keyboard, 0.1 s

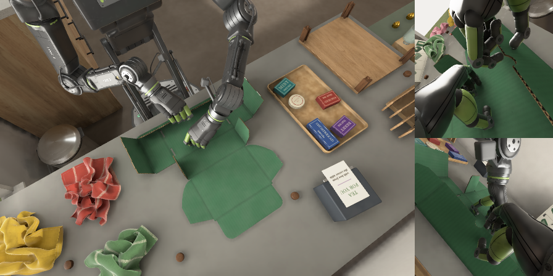R -126 693 377, 21 96 -16, 77 -26 -58, 10, tips 17 27 105, 18 61 105, 6 44 68, -10 41 61, -22 40 56. L -67 741 315, 0 100 -1, 83 0 55, 29, tips 15 -16 107, 16 -77 107, 6 -43 74, -10 -40 66, -21 -39 60. Base. Camera 741, -6 92 39, 100 6 0

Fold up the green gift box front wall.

R> a10 r14 w9 q1 j1 z4 L> z5
